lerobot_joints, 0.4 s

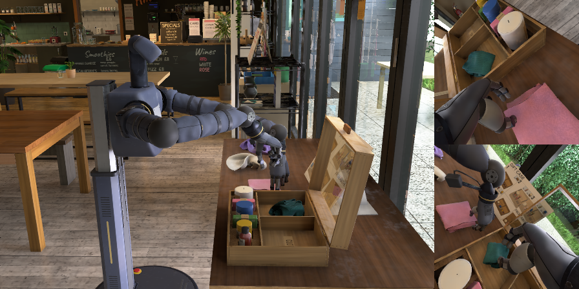R joints 104 63 -101 106 87 -53 15, 562 -249 204, 1 0 -100, 86 50 1, 26, tips 15 26 124, 24 68 125, 6 67 125, -10 40 66, -22 40 60. L joints 79 -7 -87 39 92 -72 -46, 601 -79 46, 0 34 -94, -1 94 34, 40, tips 15 -19 124, 24 -74 125, 6 -74 125, -10 -40 66, -21 -39 59. Torso joints 679. Base. Camera 470 -1740 743, -6 95 -30, 100 6 -2
{"right_j1.pos": 104.1, "right_j2.pos": 62.6, "right_j3.pos": -100.9, "right_j4.pos": 105.7, "right_j5.pos": 87.2, "right_j6.pos": -53.2, "right_j7.pos": 15.3, "right_grip.pos": 27, "right_thumb_x.pos": 15.2, "right_thumb_y.pos": 26.2, "right_thumb_z.pos": 124.5, "right_index_x.pos": 23.6, "right_index_y.pos": 67.7, "right_index_z.pos": 125.2, "right_middle_x.pos": 6.3, "right_middle_y.pos": 67.1, "right_middle_z.pos": 125.3, "right_ring_x.pos": -9.9, "right_ring_y.pos": 40.4, "right_ring_z.pos": 66.0, "right_little_x.pos": -21.5, "right_little_y.pos": 39.6, "right_little_z.pos": 59.6, "left_j1.pos": 79.0, "left_j2.pos": -7.3, "left_j3.pos": -86.8, "left_j4.pos": 39.1, "left_j5.pos": 91.7, "left_j6.pos": -72.1, "left_j7.pos": -45.6, "left_grip.pos": 42, "left_thumb_x.pos": 15.2, "left_thumb_y.pos": -19.2, "left_thumb_z.pos": 124.4, "left_index_x.pos": 23.8, "left_index_y.pos": -74.4, "left_index_z.pos": 125.4, "left_middle_x.pos": 6.2, "left_middle_y.pos": -74.4, "left_middle_z.pos": 125.1, "left_ring_x.pos": -10.0, "left_ring_y.pos": -40.1, "left_ring_z.pos": 65.9, "left_little_x.pos": -21.1, "left_little_y.pos": -39.4, "left_little_z.pos": 59.3, "t1.pos": 679.3, "forward.pos": 0.0, "left.pos": 0.0, "turn_left.pos": 0.0}

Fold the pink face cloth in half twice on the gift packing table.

{"right_j1.pos": 104.0, "right_j2.pos": 62.6, "right_j3.pos": -100.9, "right_j4.pos": 105.7, "right_j5.pos": 87.2, "right_j6.pos": -53.2, "right_j7.pos": 15.3, "right_grip.pos": 27, "right_thumb_x.pos": 15.2, "right_thumb_y.pos": 25.9, "right_thumb_z.pos": 124.5, "right_index_x.pos": 23.7, "right_index_y.pos": 68.2, "right_index_z.pos": 125.2, "right_middle_x.pos": 6.6, "right_middle_y.pos": 66.8, "right_middle_z.pos": 125.8, "right_ring_x.pos": -10.0, "right_ring_y.pos": 40.4, "right_ring_z.pos": 65.6, "right_little_x.pos": -21.4, "right_little_y.pos": 39.6, "right_little_z.pos": 59.7, "left_j1.pos": 76.8, "left_j2.pos": -8.2, "left_j3.pos": -86.9, "left_j4.pos": 36.8, "left_j5.pos": 90.7, "left_j6.pos": -70.4, "left_j7.pos": -47.3, "left_grip.pos": 42, "left_thumb_x.pos": 15.1, "left_thumb_y.pos": -19.3, "left_thumb_z.pos": 124.4, "left_index_x.pos": 24.0, "left_index_y.pos": -74.8, "left_index_z.pos": 125.5, "left_middle_x.pos": 6.3, "left_middle_y.pos": -74.6, "left_middle_z.pos": 125.7, "left_ring_x.pos": -9.8, "left_ring_y.pos": -39.9, "left_ring_z.pos": 65.1, "left_little_x.pos": -20.8, "left_little_y.pos": -39.4, "left_little_z.pos": 59.5, "t1.pos": 679.2, "forward.pos": 0.0, "left.pos": 0.0, "turn_left.pos": 0.0}
